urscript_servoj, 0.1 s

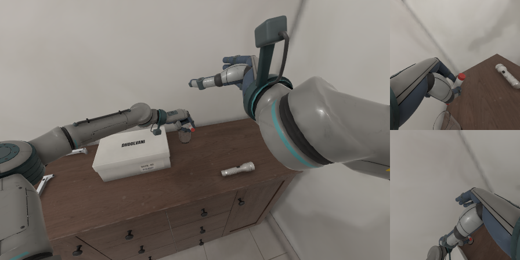R joints 145 46 83 128 40 68 -40, 459 47 520, 49 85 -22, 87 -47 13, 93, tips 15 -10 122, 21 103 119, 4 105 123, -13 105 119, -28 101 98. L joints 113 56 59 88 -7 -33 -56, 648 145 202, 25 -44 -86, -56 66 -50, 0, tips 15 -37 121, 16 -64 122, 7 -33 70, -8 -29 64, -17 -31 57. Torso joints 757. Camera 134 18 625, 76 16 -63, 21 -98 0
servoj([2.5233, 0.8091, 1.4528, 2.2265, 0.6972, 1.1918, -0.7000]) # right
rq_move(0) # right
set_thumb([0.015, -0.010, 0.122]) # right
set_index([0.021, 0.103, 0.119]) # right
set_middle([0.004, 0.105, 0.123]) # right
set_ring([-0.013, 0.105, 0.119]) # right
set_little([-0.028, 0.101, 0.098]) # right
servoj([1.9723, 0.9800, 1.0361, 1.5323, -0.1184, -0.5828, -0.9740]) # left
rq_move(255) # left
set_thumb([0.015, -0.037, 0.121]) # left
set_index([0.016, -0.064, 0.122]) # left
set_middle([0.007, -0.033, 0.070]) # left
set_ring([-0.008, -0.029, 0.064]) # left
set_little([-0.017, -0.031, 0.057]) # left
set_torso([0.757])

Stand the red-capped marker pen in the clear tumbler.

servoj([1.9823, 0.9552, 1.0184, 1.4786, -0.0748, -0.5407, -0.8810]) # left
rq_move(254) # left
set_thumb([0.016, -0.046, 0.118]) # left
set_index([0.017, -0.055, 0.120]) # left
set_middle([0.007, -0.032, 0.071]) # left
set_ring([-0.008, -0.029, 0.063]) # left
set_little([-0.016, -0.030, 0.058]) # left
